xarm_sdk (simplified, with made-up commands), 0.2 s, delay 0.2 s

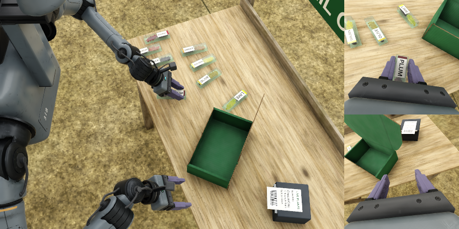R 464 -215 161, 72 18 -67, 24 -97 0, 70. L 457 226 60, 67 -2 -74, -3 -100 0, 35. Base. Camera 454 -551 1289, -2 48 -88, 100 0 -2
right.set_servo_cartesian([464.2, -215.3, 160.5, 180.0, -48.1, 13.7])
right.set_gripper_position(633)
left.set_servo_cartesian([456.8, 225.6, 60.1, -179.7, -42.0, -2.1])
left.set_gripper_position(317)
base.move(0.0, 0.0, 0.0)

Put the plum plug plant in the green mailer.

right.set_servo_cartesian([464.5, -216.2, 160.8, 179.9, -48.1, 13.7])
left.set_servo_cartesian([494.0, 152.2, 96.2, -179.6, -42.0, -13.2])
left.set_gripper_position(295)
base.move(0.0, -0.1, 0.0)
